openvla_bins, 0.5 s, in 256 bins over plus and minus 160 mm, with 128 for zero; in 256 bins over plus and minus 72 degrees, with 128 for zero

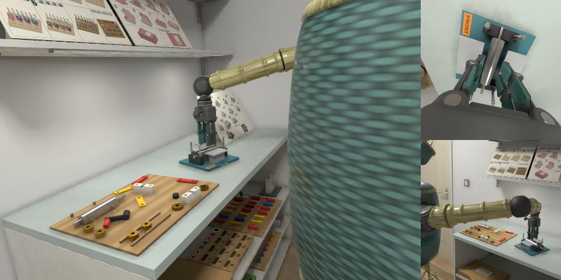R -13 1 1223, 6 97 24, -69 -13 71, 34. Base. Camera 395, -7 -97 -24

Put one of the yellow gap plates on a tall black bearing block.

91 125 63 122 134 136 107 128 128 128
